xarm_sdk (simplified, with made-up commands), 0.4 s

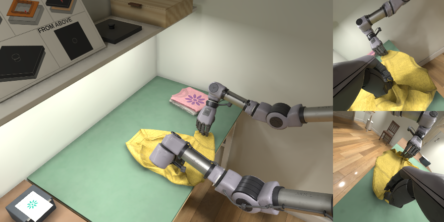R 634 -204 24, 0 2 -100, 0 100 2, 0, tips 15 46 121, 21 58 126, 5 56 125, -11 51 122, -29 52 110. L 636 72 53, 1 -18 -98, -5 98 -18, 0, tips 15 -45 121, 21 -57 125, 5 -56 125, -11 -52 122, -29 -52 109. Base. Camera 290 764 938, 41 -68 -61, -85 -52 1
right.set_servo_cartesian([633.5, -203.9, 23.5, 179.0, 0.0, -179.7])
right.set_gripper_position(0)
right.move_thumb(15.3, 45.8, 121.3)
right.move_index(21.4, 58.1, 125.6)
right.move_middle(5.0, 55.5, 124.7)
right.move_ring(-11.1, 51.3, 122.0)
right.move_little(-29.1, 51.9, 109.6)
left.set_servo_cartesian([635.9, 71.9, 52.6, -169.4, 0.1, -177.1])
left.set_gripper_position(0)
left.move_thumb(15.0, -45.1, 121.4)
left.move_index(21.3, -57.2, 125.3)
left.move_middle(5.0, -56.3, 124.8)
left.move_ring(-11.2, -51.6, 122.1)
left.move_little(-29.2, -52.4, 109.5)
base.move(0.0, 0.0, 0.0)

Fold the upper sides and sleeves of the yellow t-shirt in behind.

right.set_servo_cartesian([633.4, -204.2, 23.5, 179.0, 0.0, -179.7])
right.move_thumb(18.3, 65.8, 111.2)
right.move_index(20.5, 41.8, 119.2)
right.move_middle(5.0, 48.7, 121.6)
right.move_ring(-11.2, 51.1, 121.9)
right.move_little(-29.3, 51.8, 109.6)
left.set_servo_cartesian([636.5, 44.6, 49.2, -167.5, 0.0, -176.3])
left.set_gripper_position(4)
left.move_thumb(18.2, -65.2, 111.3)
left.move_index(20.4, -42.1, 119.0)
left.move_middle(5.0, -49.0, 121.4)
left.move_ring(-11.4, -52.2, 121.9)
left.move_little(-29.8, -53.1, 109.5)
